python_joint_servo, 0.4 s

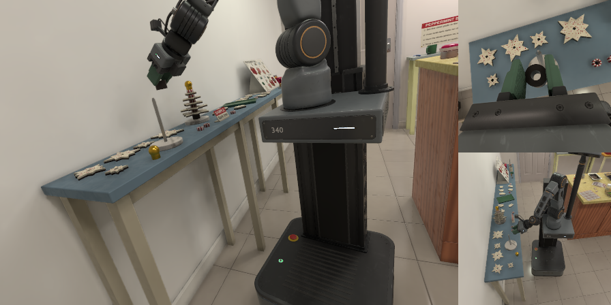R joints 40 -1 136 -93 39 -57, 294 -347 1078, 4 -85 -53, -100 -5 0, 30. Torso joints 514. Base. Camera 752 226 1042, -74 -60 -32, -57 80 -20
arm.servo_j([0.694, -0.018, 2.374, -1.616, 0.673, -0.991])
arm.gripper.move(0.030)
torso.move(0.514)
base.move(0.000, 0.000, 0.000)

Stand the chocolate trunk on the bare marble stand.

arm.servo_j([0.833, 0.088, 2.278, -1.761, 0.575, -0.941])
arm.gripper.move(0.029)
